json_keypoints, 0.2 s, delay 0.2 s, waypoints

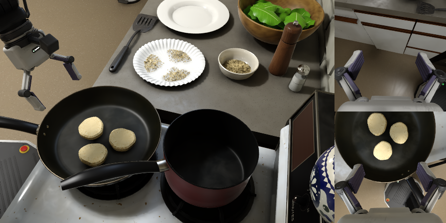R 403 -418 170, 22 -38 -90, -87 -49 -1, 96. L 592 296 221, 69 -38 -62, -54 -84 -8, 96. Camera 382 -922 647, 32 56 -76, 88 -48 2
{"right": {"points": [376.8, -372.2, 278.4, 453.8, -389.1, 170.9, 352.7, -446.0, 170.0]}, "left": {"points": [509.9, 342.2, 295.6, 560.9, 247.8, 216.5, 623.5, 345.0, 226.0]}}

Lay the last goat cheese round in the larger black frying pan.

{"right": {"points": [376.2, -370.5, 283.2, 452.6, -388.2, 175.5, 351.3, -444.7, 175.3]}, "left": {"points": [510.8, 342.5, 295.0, 561.9, 248.1, 215.9, 624.5, 345.3, 225.5]}}
